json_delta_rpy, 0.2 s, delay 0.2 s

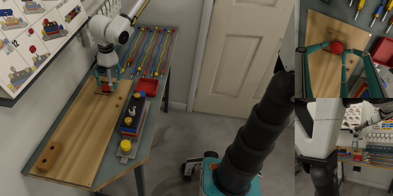R 631 -94 24, 4 -1 -100, -98 19 -4, 41, tips 0 -67 199, 6 3 200, -6 4 200. Base. Camera 317 540 663, 16 -68 -72, -98 -21 -3

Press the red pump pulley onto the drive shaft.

{"arm": {"position": {"x": 3.9, "y": -0.7, "z": -1.6}}}
